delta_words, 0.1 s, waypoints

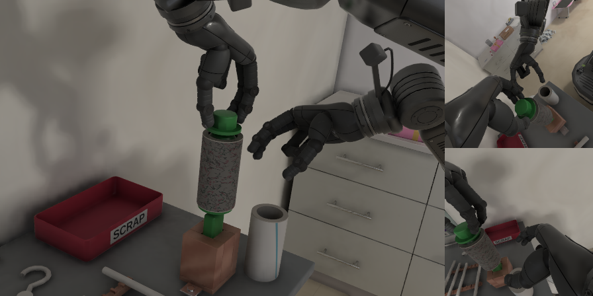R 106 301 701, -64 67 -37, -50 0 87, 69, tips 15 5 125, 24 89 126, 6 89 125, -10 40 66, -22 39 60. L 22 222 654, -1 100 0, -72 -1 -70, 35, tips 16 -22 125, 24 -72 126, 5 -71 125, -10 -43 56, -22 -42 51. Base. Camera 1188, 4 38 92, 100 -10 0

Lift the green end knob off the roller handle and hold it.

R right 1 tipaway 0 open 1t500500500i500499500m500500500r500500501l500500501 L right 2 cw 28 open 6t500503500i500496500m501497500r500503505l501502506 B500500500
